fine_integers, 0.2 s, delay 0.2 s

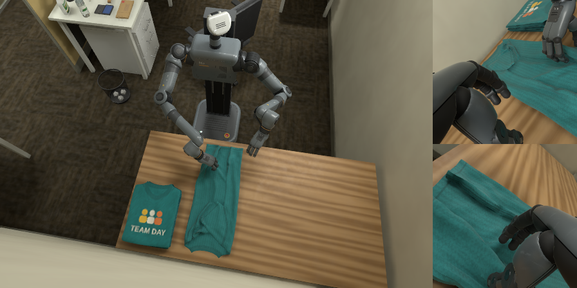R 628 61 50, -1 -3 -100, 15 99 -3, 47, tips 17 15 124, 26 78 125, 6 78 125, -15 78 121. L 545 305 195, 10 -5 -99, -92 39 -11, 52, tips 17 -13 124, 27 -80 125, 6 -81 124, -16 -81 121. Base. Camera 1164 199 1557, -41 -7 -91, -17 99 0
62760,6053,4972,-2284,-31290,481,4663,1684,1497,12366,2637,7804,12492,560,7817,12450,-1538,7823,12107,54473,30499,19472,-17059,25681,-1404,5161,1674,-1272,12366,2661,-8046,12460,560,-8121,12430,-1566,-8121,12058,0,0,0

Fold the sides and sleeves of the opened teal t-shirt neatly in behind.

62446,6027,3327,-2797,-31261,10,4681,1692,1473,12366,2667,7761,12490,560,7784,12444,-1571,7777,12106,54474,30500,19468,-17058,25677,-1397,5193,1685,-1271,12362,2684,-8032,12461,560,-8134,12431,-1582,-8090,12059,1,0,1
